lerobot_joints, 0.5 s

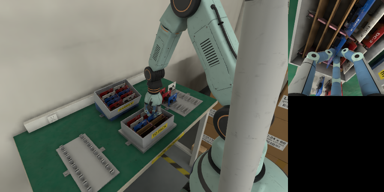R joints 10 23 124 4 24 -12, 368 -66 68, 0 1 -100, 100 -3 0, 1, tips 0 -9 147, 7 5 146, -5 5 146. Torso joints 256. Base. Camera -73 442 627, 59 -59 -54, -71 -70 -1
{"j1.pos": 9.7, "j2.pos": 22.8, "j3.pos": 124.5, "j4.pos": 4.3, "j5.pos": 24.2, "j6.pos": -11.7, "grip.pos": 0, "thumb_x.pos": 0.0, "thumb_y.pos": -9.4, "thumb_z.pos": 146.5, "index_x.pos": 6.7, "index_y.pos": 4.8, "index_z.pos": 145.9, "middle_x.pos": -5.4, "middle_y.pos": 4.9, "middle_z.pos": 146.0, "t1.pos": 256.3, "forward.pos": 0.0, "left.pos": 0.0, "turn_left.pos": 0.0}

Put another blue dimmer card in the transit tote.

{"j1.pos": 9.6, "j2.pos": 22.7, "j3.pos": 124.7, "j4.pos": 4.3, "j5.pos": 24.0, "j6.pos": -11.7, "grip.pos": 13, "thumb_x.pos": 0.0, "thumb_y.pos": -17.1, "thumb_z.pos": 146.2, "index_x.pos": 14.7, "index_y.pos": 8.6, "index_z.pos": 146.8, "middle_x.pos": -15.8, "middle_y.pos": 8.7, "middle_z.pos": 146.6, "t1.pos": 256.3, "forward.pos": -0.1, "left.pos": 0.0, "turn_left.pos": 0.0}
